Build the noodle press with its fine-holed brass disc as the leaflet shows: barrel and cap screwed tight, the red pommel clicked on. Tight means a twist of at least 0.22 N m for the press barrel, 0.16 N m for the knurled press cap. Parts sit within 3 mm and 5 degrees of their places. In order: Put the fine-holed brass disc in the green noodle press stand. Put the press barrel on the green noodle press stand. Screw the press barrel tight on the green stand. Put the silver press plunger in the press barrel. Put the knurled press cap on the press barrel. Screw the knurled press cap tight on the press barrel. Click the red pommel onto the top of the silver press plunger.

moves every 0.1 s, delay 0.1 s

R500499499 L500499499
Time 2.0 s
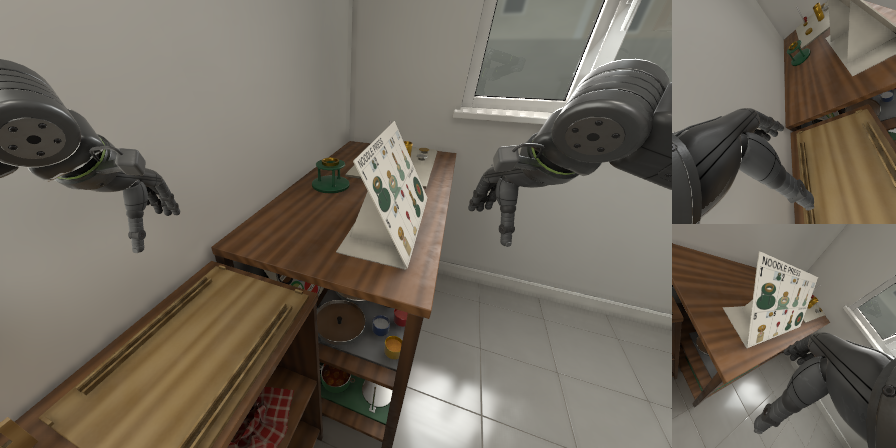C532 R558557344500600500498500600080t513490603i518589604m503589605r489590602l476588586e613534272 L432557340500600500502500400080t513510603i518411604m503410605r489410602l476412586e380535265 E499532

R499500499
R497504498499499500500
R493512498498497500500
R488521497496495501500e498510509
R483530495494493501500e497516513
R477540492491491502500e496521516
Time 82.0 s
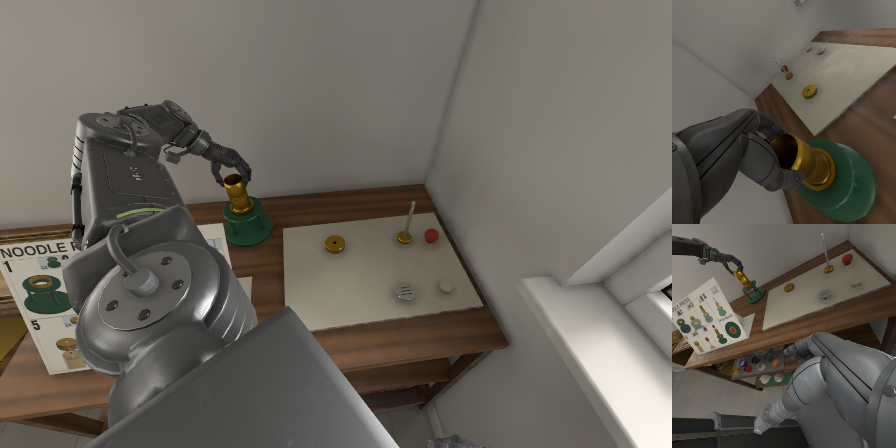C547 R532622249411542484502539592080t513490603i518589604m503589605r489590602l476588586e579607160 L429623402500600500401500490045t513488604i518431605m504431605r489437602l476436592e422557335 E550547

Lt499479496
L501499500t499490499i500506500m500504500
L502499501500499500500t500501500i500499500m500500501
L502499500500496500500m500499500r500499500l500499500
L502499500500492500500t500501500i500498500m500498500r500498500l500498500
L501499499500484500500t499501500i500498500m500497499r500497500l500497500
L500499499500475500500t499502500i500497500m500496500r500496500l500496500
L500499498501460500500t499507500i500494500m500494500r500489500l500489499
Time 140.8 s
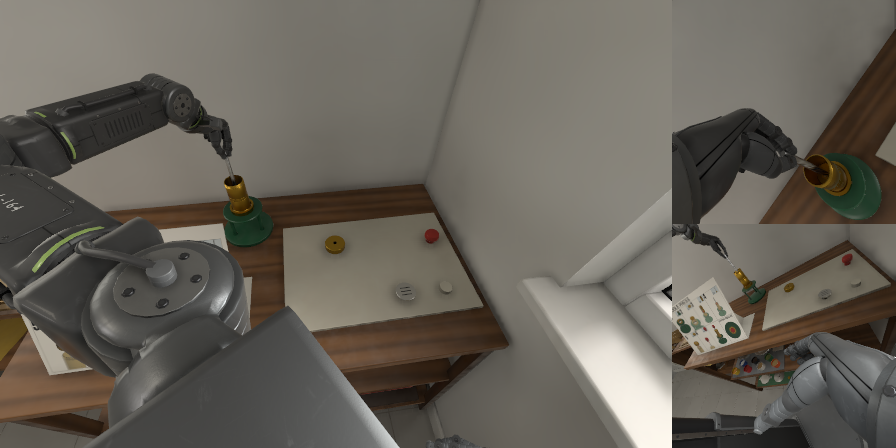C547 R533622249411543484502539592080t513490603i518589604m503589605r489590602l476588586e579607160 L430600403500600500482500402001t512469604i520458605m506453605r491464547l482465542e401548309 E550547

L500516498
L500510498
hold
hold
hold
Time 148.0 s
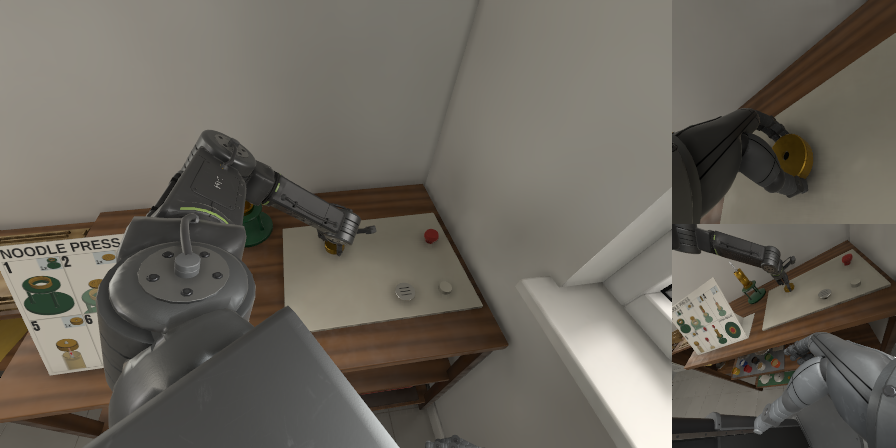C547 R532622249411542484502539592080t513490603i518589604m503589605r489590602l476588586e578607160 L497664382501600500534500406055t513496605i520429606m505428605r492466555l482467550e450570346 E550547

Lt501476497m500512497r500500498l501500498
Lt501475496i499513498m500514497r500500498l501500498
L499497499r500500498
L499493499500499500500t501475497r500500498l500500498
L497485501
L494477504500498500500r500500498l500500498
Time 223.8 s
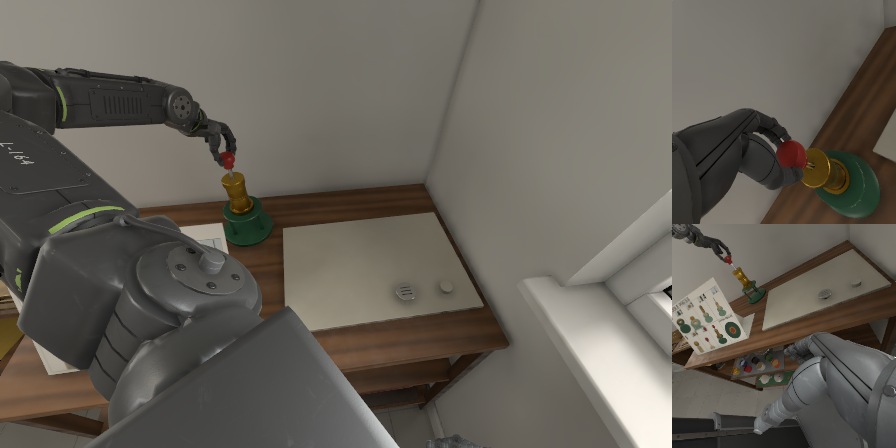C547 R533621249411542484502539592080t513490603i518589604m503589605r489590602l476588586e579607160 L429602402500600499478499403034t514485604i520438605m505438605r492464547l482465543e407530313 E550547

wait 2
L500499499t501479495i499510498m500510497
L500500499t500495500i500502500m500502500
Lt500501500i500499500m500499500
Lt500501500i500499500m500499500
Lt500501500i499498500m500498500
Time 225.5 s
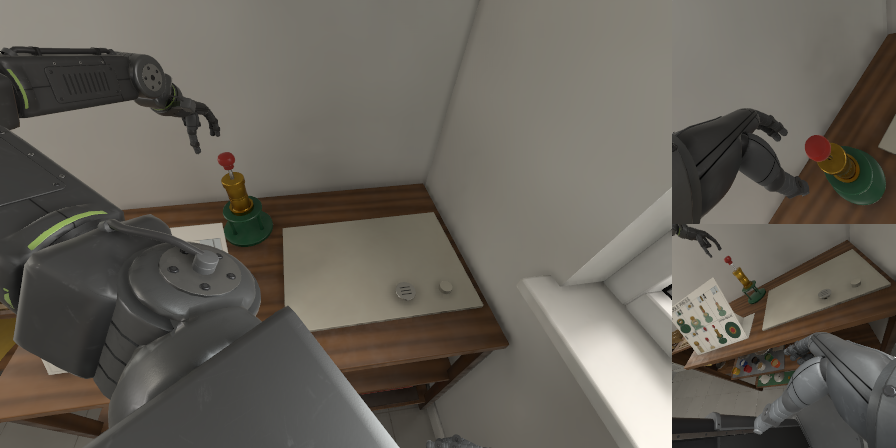C547 R532621249411542484502539592080t513490603i518589604m503589605r489590602l476588586e579607160 L420589400500600500478500403064t512499605i520423606m505422606r492466555l482467547e403528306 E550547

L453497484l501500501
L465499488l501500502
L476500491
L487500494
hold
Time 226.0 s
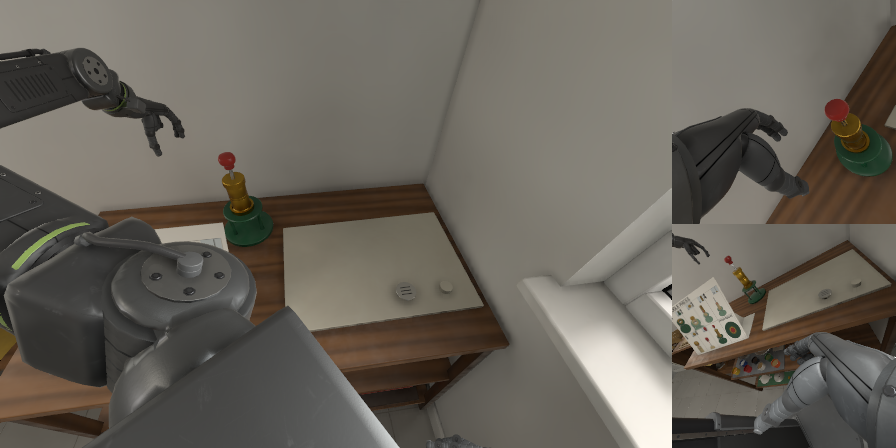C547 R533621249411543484502539592080t513490603i518589604m503589605r489590602l476588586e579607160 L402587395500600500478500403064t512499605i520423606m505422606r492466556l482467549e399533299 E550547

L498499498
hold
hold
hold
hold
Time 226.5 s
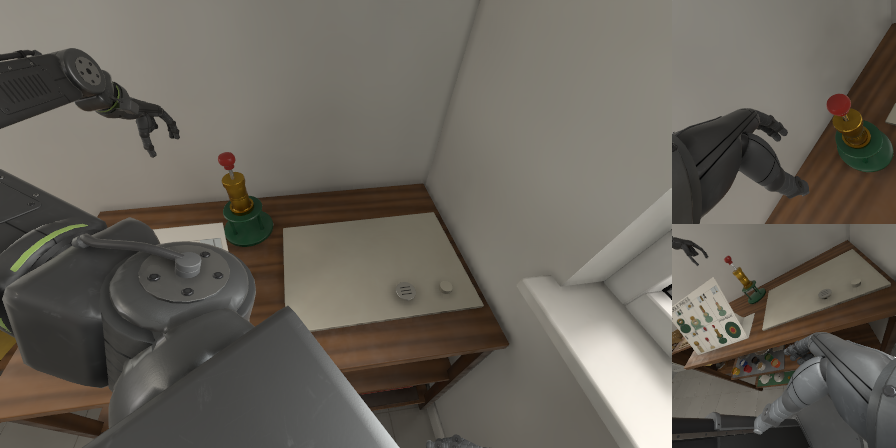C547 R533621249411543484502539592080t513490603i518589604m503589605r489590602l476588586e579607160 L400587394500600500478500403064t512499605i520423606m505422606r492466556l482467550e399533298 E550547

hold
hold
hold
hold
hold
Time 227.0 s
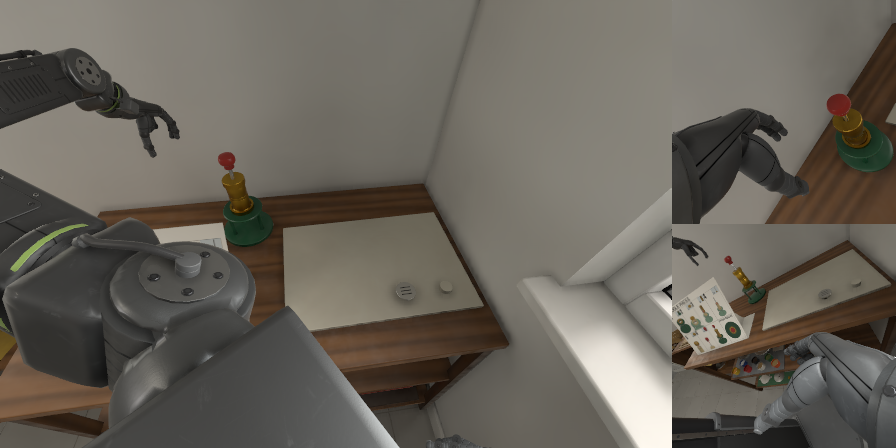C547 R533621249411543484502539592080t513490603i518589604m503589605r489590602l476588586e579607160 L400587394500600500478500403064t512499605i520423606m505422606r492466556l482467550e399533299 E550547

done
